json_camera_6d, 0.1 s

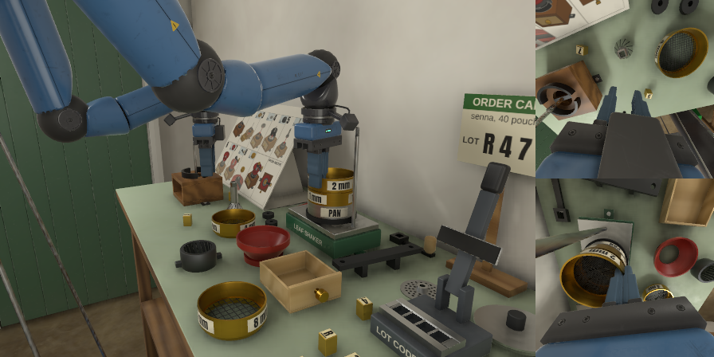R 104 5 797, 2 96 27, -74 19 -65, 4. L -154 -23 989, 1 96 27, -3 27 -96, 30. Base. Camera 361, -2 -96 -27
{"right": {"position": [0.104, 0.005, 0.797], "rotation": [0.676, 0.185, -0.713, -0.737, 0.193, -0.648], "gripper": 0.004}, "left": {"position": [-0.154, -0.023, 0.989], "rotation": [0.999, -0.005, -0.036, -0.033, 0.273, -0.961], "gripper": 0.030}, "base": [0.000, 0.000, 0.000]}

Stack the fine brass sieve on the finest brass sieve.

{"right": {"position": [0.103, 0.009, 0.798], "rotation": [0.676, 0.185, -0.713, -0.737, 0.196, -0.647], "gripper": 0.000}, "left": {"position": [-0.154, -0.023, 0.989], "rotation": [0.999, -0.005, -0.036, -0.033, 0.273, -0.961], "gripper": 0.030}, "base": [0.000, 0.000, 0.000]}
